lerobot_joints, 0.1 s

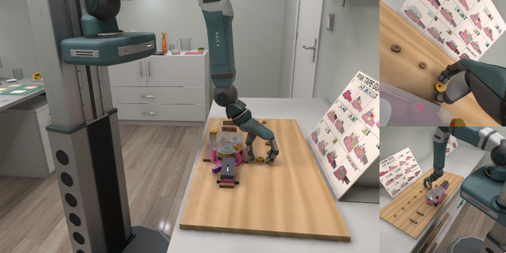R joints -5 72 103 -32 0, 574 64 32, 0 0 -100, 100 9 0, 33, tips 15 23 124, 24 71 125, 7 71 126. Torso joints 836. Base. Camera 771 -843 493, -41 84 -36, 90 43 -3
{"j1.pos": -5.4, "j2.pos": 71.8, "j3.pos": 102.9, "j4.pos": -31.7, "j5.pos": 0.0, "grip.pos": 34, "thumb_x.pos": 15.1, "thumb_y.pos": 23.0, "thumb_z.pos": 124.2, "index_x.pos": 23.6, "index_y.pos": 71.0, "index_z.pos": 125.0, "middle_x.pos": 6.6, "middle_y.pos": 70.8, "middle_z.pos": 125.6, "t1.pos": 835.8, "forward.pos": 0.0, "left.pos": 0.0, "turn_left.pos": 0.0}

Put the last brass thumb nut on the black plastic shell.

{"j1.pos": -5.3, "j2.pos": 72.2, "j3.pos": 102.6, "j4.pos": -31.8, "j5.pos": 0.0, "grip.pos": 34, "thumb_x.pos": 15.2, "thumb_y.pos": 23.2, "thumb_z.pos": 124.3, "index_x.pos": 23.7, "index_y.pos": 70.7, "index_z.pos": 125.0, "middle_x.pos": 6.6, "middle_y.pos": 70.5, "middle_z.pos": 125.4, "t1.pos": 835.8, "forward.pos": 0.0, "left.pos": 0.0, "turn_left.pos": 0.0}
